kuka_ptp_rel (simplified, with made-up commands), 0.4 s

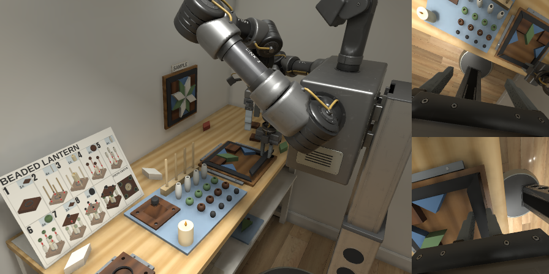R joints 85 32 -118 134 -70 -25 100, 331 -226 61, 0 0 -100, -100 0 0, 24. L joints 126 8 -88 138 -66 29 -124, 298 60 353, 0 0 -100, 18 -98 0, 110. Torso joints 786. Base. Camera -61 939 779, 47 -75 -47, -84 -54 3

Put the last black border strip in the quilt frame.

R: PTP_REL {A1 -1.00, A2 -0.39, A3 -0.22, A4 -0.39, A5 0.06, A6 -1.00, A7 0.04}
R: GRIP(0.0)
L: PTP_REL {A1 0.01, A2 0.20, A3 0.06, A4 0.27, A5 0.05, A6 -0.04, A7 0.12}
